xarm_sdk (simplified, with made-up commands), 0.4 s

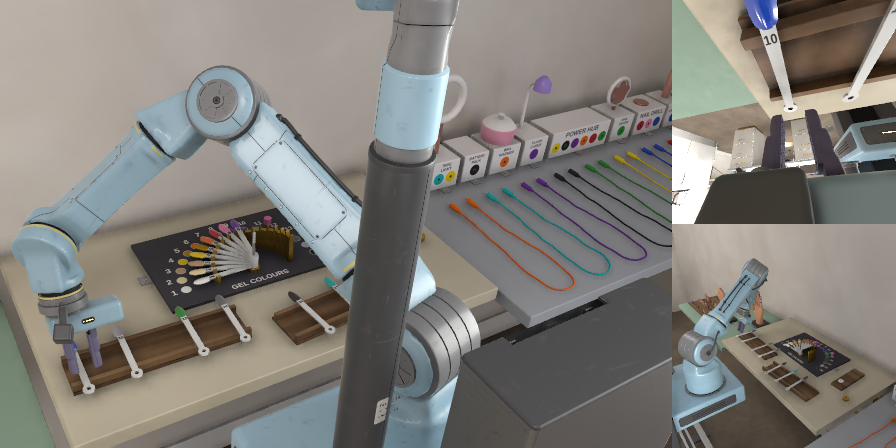R 402 361 857, -37 0 -93, -2 -100 0, 22. Base. Camera -444 513 1679, 68 -48 -56, -53 -84 8
arm.set_servo_cartesian([401.7, 360.8, 857.4, 179.8, 21.7, -1.1])
arm.set_gripper_position(260)
base.move(0.0, 0.0, 0.0)

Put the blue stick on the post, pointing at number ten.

arm.set_servo_cartesian([395.8, 364.5, 847.0, 180.0, 21.6, -1.1])
base.move(0.0, -0.1, 0.0)
